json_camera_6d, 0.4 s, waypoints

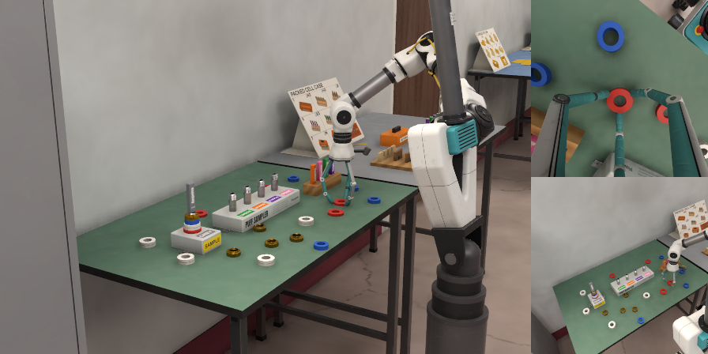R 253 78 2440, 2 96 29, -52 25 -82, 45, tips 0 -28 199, 25 15 199, -25 15 199. Base. Camera 795, -2 -96 -29
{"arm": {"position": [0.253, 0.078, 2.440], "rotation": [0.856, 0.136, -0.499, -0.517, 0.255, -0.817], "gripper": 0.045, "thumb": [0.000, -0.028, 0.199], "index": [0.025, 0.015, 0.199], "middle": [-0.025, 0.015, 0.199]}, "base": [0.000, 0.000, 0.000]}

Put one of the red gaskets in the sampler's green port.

{"arm": {"position": [0.254, 0.038, 2.428], "rotation": [0.856, 0.136, -0.499, -0.517, 0.256, -0.817], "gripper": 0.030, "thumb": [0.000, -0.018, 0.197], "index": [0.012, 0.007, 0.195], "middle": [-0.011, 0.006, 0.196]}, "base": [0.000, 0.000, 0.000]}
